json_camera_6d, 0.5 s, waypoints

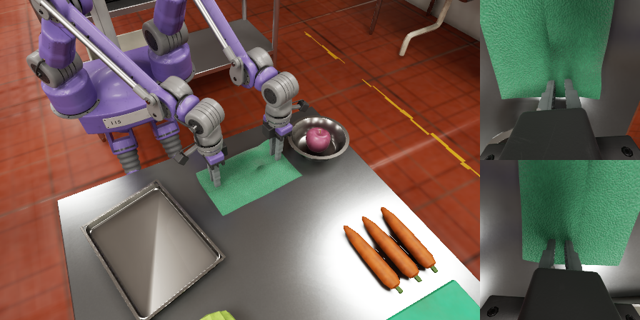R -70 56 952, 4 64 77, 49 65 -58, 14. L 105 -19 1006, 3 64 76, -57 -62 55, 14. Camera 1576, -4 -64 -77
{"right": {"position": [-0.070, 0.056, 0.952], "rotation": [0.869, -0.402, 0.289, 0.494, 0.652, -0.575], "gripper": 0.014}, "left": {"position": [0.105, -0.019, 1.006], "rotation": [-0.824, 0.449, -0.345, -0.565, -0.619, 0.545], "gripper": 0.014}}

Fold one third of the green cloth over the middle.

{"right": {"position": [-0.072, 0.059, 0.952], "rotation": [0.870, -0.398, 0.292, 0.492, 0.653, -0.576], "gripper": 0.014}, "left": {"position": [0.110, -0.019, 1.009], "rotation": [-0.831, 0.445, -0.333, -0.555, -0.624, 0.550], "gripper": 0.014}}
